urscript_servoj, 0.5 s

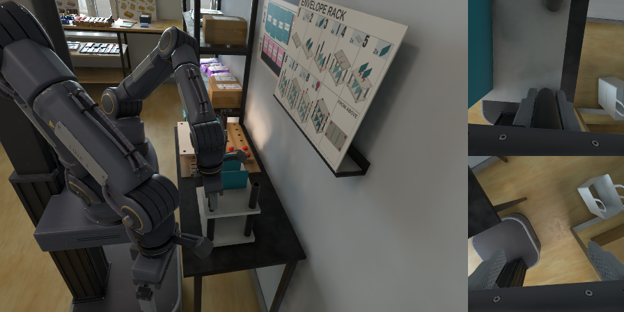R joints 39 -10 -11 121 -18 54 -22, 207 -450 241, 0 0 -100, -33 -94 0, 110. L joints -45 59 22 80 -38 65 82, 345 -212 204, 10 0 -99, 1 -100 0, 24. Torso joints 517. Base. Camera 250 -751 772, 21 78 -59, 98 -19 9
servoj([0.6873, -0.1738, -0.1847, 2.1105, -0.3105, 0.9478, -0.3896]) # right
rq_move(0) # right
servoj([-0.7847, 1.0277, 0.3829, 1.3956, -0.6632, 1.1275, 1.4326]) # left
rq_move(199) # left
set_torso([0.517])
set_base([0.000, 0.000, 0.0000])

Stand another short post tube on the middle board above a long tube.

servoj([0.6875, -0.1732, -0.1850, 2.1112, -0.3106, 0.9463, -0.3897]) # right
servoj([-0.7698, 1.0522, 0.3911, 1.4130, -0.6944, 1.0985, 1.4553]) # left
rq_move(206) # left
set_base([0.000, 0.000, 0.0001])
